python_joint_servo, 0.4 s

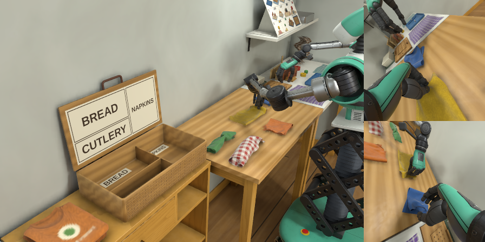R joints 90 84 -93 113 99 -46 -22, 460 -289 944, 2 1 -100, 70 71 2, 31, tips 15 24 124, 21 69 126, 4 70 125, -12 70 121, -27 72 109. L joints 66 8 -69 58 88 -65 -58, 520 -84 831, 0 0 -100, 11 99 0, 0, tips 14 -37 125, 19 -50 125, 4 -47 125, -12 -47 122, -28 -49 109. Torso joints 271. Base. Camera -218 1688 1712, 53 -71 -46, -80 -59 0
right.servo_j([1.576, 1.470, -1.630, 1.978, 1.734, -0.806, -0.392])
right.gripper.move(0.031)
right.move_thumb(0.015, 0.024, 0.124)
right.move_index(0.021, 0.069, 0.126)
right.move_middle(0.004, 0.070, 0.125)
right.move_ring(-0.012, 0.070, 0.121)
right.move_little(-0.027, 0.072, 0.109)
left.servo_j([1.154, 0.143, -1.206, 1.021, 1.534, -1.136, -1.015])
left.gripper.move(0.000)
left.move_thumb(0.014, -0.037, 0.125)
left.move_index(0.019, -0.050, 0.125)
left.move_middle(0.004, -0.047, 0.125)
left.move_ring(-0.012, -0.047, 0.122)
left.move_little(-0.028, -0.049, 0.109)
torso.move(0.271)
base.move(0.000, 0.000, 0.000)

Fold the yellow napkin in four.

right.gripper.move(0.030)
right.move_index(0.021, 0.070, 0.126)
right.move_middle(0.004, 0.070, 0.126)
left.servo_j([1.171, 0.184, -1.187, 1.082, 1.566, -1.155, -0.995])
left.move_thumb(0.019, -0.068, 0.111)
left.move_index(0.020, -0.035, 0.118)
left.move_middle(0.005, -0.040, 0.121)
